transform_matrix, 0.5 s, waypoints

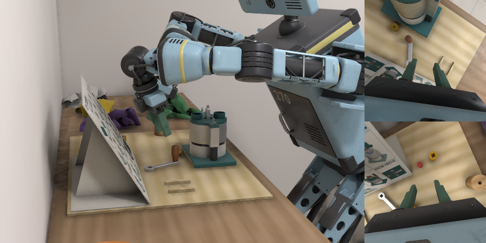R 555 -129 127, 41 -14 -90, -34 -94 0, 45. L 595 123 144, -35 -3 -94, -11 99 1, 43. Base. Camera 1023 1486 536, -33 -91 -25, -94 34 -1
right matrix: 0.848 -0.339 0.407 0.555 -0.307 -0.941 -0.144 -0.129 0.432 -0.003 -0.902 0.127; gripper: 0.045
left matrix: -0.932 -0.110 -0.345 0.595 -0.106 0.994 -0.031 0.123 0.347 0.007 -0.938 0.144; gripper: 0.043
base: 0.000 0.000 0.000

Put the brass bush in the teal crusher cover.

right matrix: 0.829 -0.404 0.386 0.640 -0.367 -0.915 -0.168 -0.205 0.421 -0.003 -0.907 0.067
left matrix: -0.932 -0.110 -0.346 0.595 -0.106 0.994 -0.031 0.123 0.348 0.008 -0.938 0.144
